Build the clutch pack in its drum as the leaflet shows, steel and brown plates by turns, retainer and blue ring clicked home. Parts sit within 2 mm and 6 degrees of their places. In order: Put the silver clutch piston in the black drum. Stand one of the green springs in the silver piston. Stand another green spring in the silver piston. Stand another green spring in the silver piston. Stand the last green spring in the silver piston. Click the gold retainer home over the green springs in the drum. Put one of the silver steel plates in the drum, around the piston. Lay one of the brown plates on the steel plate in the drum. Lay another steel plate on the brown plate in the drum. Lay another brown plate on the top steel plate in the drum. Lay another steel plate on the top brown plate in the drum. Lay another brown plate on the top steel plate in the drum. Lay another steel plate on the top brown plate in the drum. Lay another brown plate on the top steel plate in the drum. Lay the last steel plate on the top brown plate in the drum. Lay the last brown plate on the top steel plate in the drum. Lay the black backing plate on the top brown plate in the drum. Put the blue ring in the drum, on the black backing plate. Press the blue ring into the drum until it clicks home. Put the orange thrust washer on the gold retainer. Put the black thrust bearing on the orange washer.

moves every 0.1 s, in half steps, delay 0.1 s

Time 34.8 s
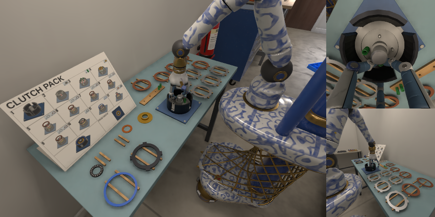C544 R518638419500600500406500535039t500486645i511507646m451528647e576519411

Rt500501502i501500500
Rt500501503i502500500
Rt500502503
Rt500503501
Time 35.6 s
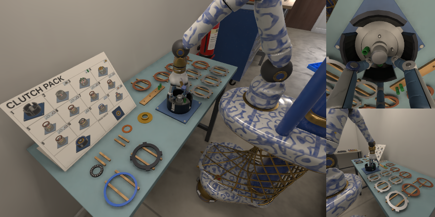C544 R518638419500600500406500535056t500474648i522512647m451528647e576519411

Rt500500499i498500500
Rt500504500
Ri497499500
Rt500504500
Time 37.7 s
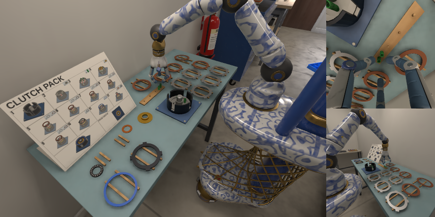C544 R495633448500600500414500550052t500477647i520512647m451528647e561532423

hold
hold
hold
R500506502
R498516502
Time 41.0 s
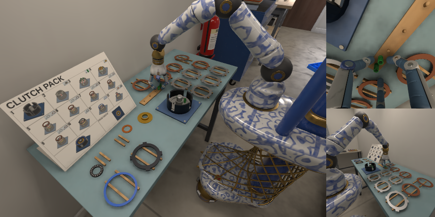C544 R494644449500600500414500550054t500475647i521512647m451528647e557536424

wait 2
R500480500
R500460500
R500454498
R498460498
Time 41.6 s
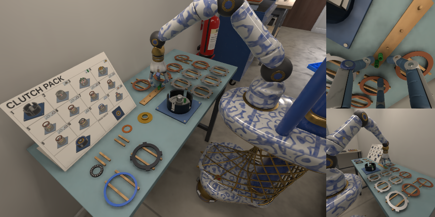C544 R494637448500600500414499550054t500475647i521512647m451528647e559533424

R498476498
hold
hold
hold
hold
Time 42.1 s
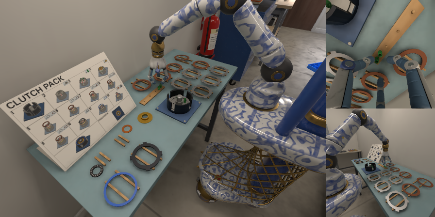C544 R494634448500600500414500550054t500475647i521512647m451528647e560533423

R502510500
R502522500
R502532500
R502536500498500500500
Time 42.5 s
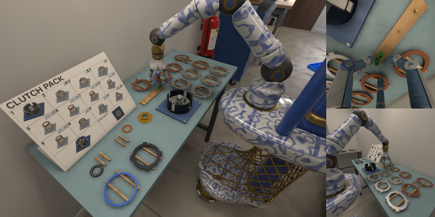C544 R494638448500600500414500550054t500475647i521512647m451528647e559534424

R502532500
R500522500500500500500
hold
R500502500
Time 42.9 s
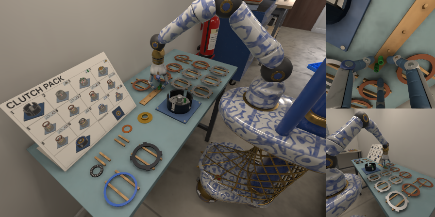C544 R494643448500600500414500550054t500475647i521512647m451528647e557536424

hold
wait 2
Rt500511500i490494500
hold
Ri492495500
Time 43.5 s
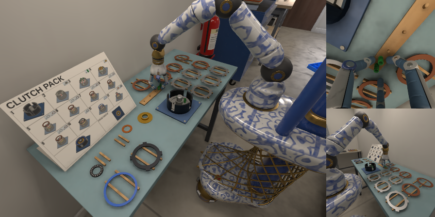C544 R494643448500600500414500550045t500483647i515509647m451528647e557536424

hold
hold
hold
hold
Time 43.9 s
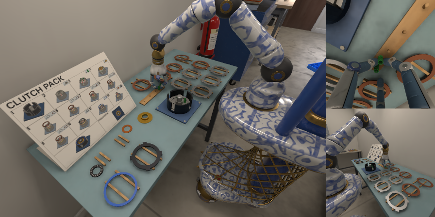C544 R494643448500600500414500550040t500486647i512507647m451528647e557536424

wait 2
Rt500489500i509505500
hold
Ri508505500
Rt500497500
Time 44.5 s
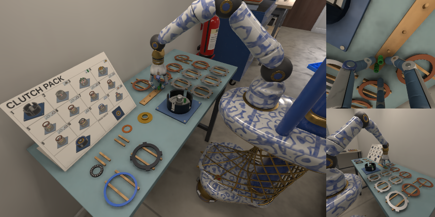C544 R494643448500600500414500550053t500476647i520511647m451528647e557536424

hold
hold
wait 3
R500480500
R500462498
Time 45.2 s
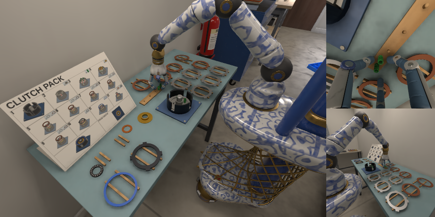C544 R494642448500600500414500550054t500475647i521512647m451528647e558535424

R500456498
R500462498
R498476500
R500490500
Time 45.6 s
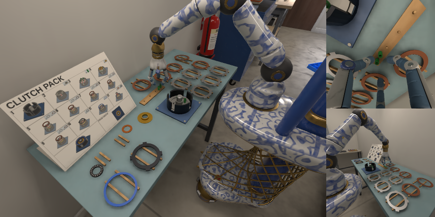C544 R494634448500600500414500550054t500475647i521512647m451528647e560532423

hold
hold
hold
R500500500500508500500
R502498500500516500500
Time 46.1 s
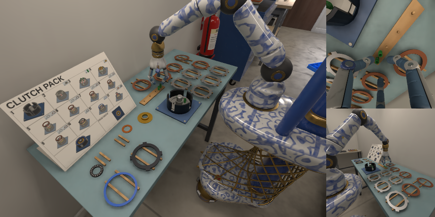C544 R494634448500600500415500552054t500475647i521512647m451528647e560532423

R504496498500526500500
R504496496500532500500
R504498496500534500500
R504498498500536500500
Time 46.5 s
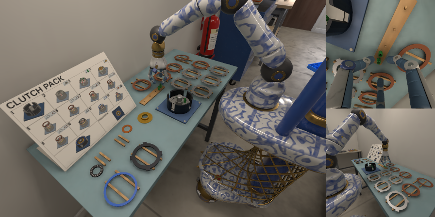C544 R495634447500600500428500570054t500475647i521512647m451528647e560532421

R504498498500536500500
R504498496500536500500
R503500494500536500500
R506500495500536500500
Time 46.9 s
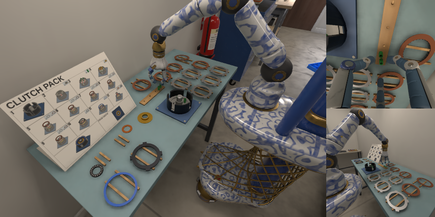C544 R495634446500600500450500586054t500475647i521512647m451528647e560531419

R506500495500536500500
R506502497500538500500
R506502495500536500500
R506502495500536500500
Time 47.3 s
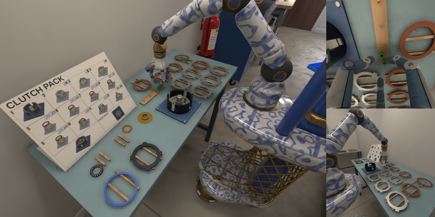C544 R496634445500600500475500597054t500475647i521512647m451528647e560531417

R504502498500536500500
R504502498500536500500
R502502498500536500500
R502502498500534500500
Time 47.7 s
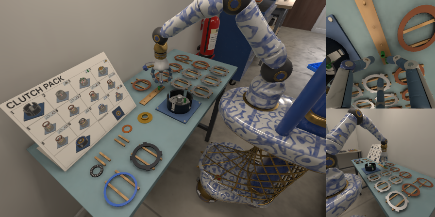C544 R497634445500600500502500600054t500475647i521512647m451528647e560531414

R502504498500526500500
R502504500500518500500
R500502500500510500500
R500500500
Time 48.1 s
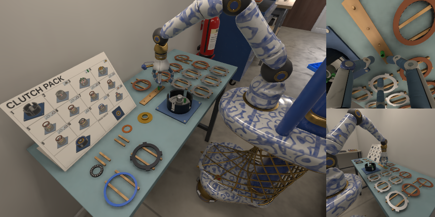C544 R497635445500600500517500599054t500475647i521512647m451528647e560531413

hold
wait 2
Rt500480500i497498500m519489500
Rm518490502
Rm517491501
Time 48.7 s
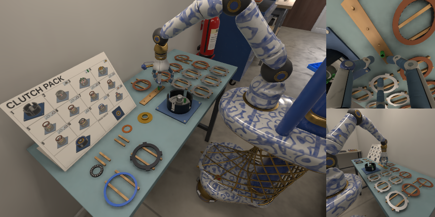C544 R497635445500600500517500599054t500466647i520512647m459523647e560531413

Rm516491500
Rm515492499
hold
Rm506497499
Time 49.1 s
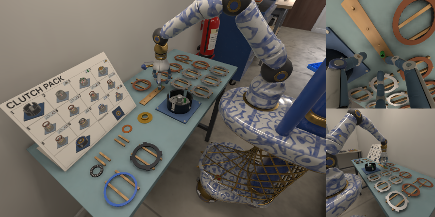C544 R497635445500600500517500599045t500455647i518511647m478513648e560531413

hold
hold
R500496500500494500500
R500494500500486500500
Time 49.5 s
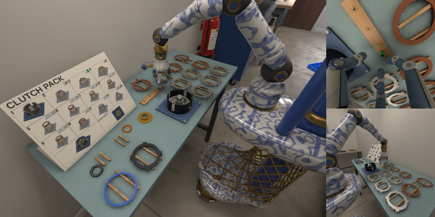C544 R497635445500600500515500599042t500455647i518511647m482511647e560531413

R498492502500478500500
R498492502500472500500
R498492502500468500500
R496494502500466500500
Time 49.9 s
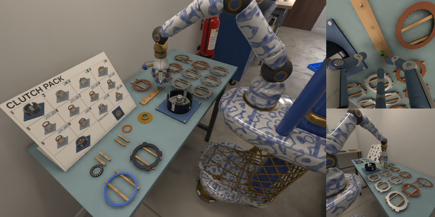C544 R497633445500600500496500600042t500455647i518511647m482511647e561530415

R496496504500466500500
R497498506500468500500
R496500504500468500500
R496500504500468500500
